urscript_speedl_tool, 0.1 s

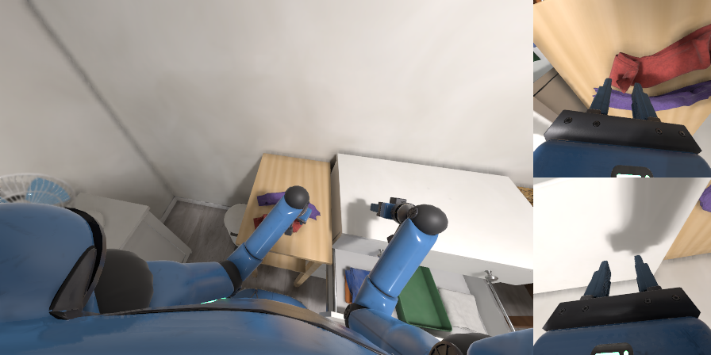R 430 597 324, 12 81 57, -98 0 21, 44. L 127 686 327, 15 98 16, -82 3 57, 37. Base. Head 11 52. Camera 1054, 0 78 62, 100 0 0

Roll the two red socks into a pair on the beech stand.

speedl(in_tool([0.000, 0.000, 0.000, 0.00, 0.00, 0.00]), a=5) # right
rq_move(137) # right
speedl(in_tool([0.002, -0.044, 0.029, -0.50, 0.11, 0.18]), a=5) # left
rq_move(163) # left
set_base([0.000, 0.000, 0.00])
set_head([0.00, 0.00])
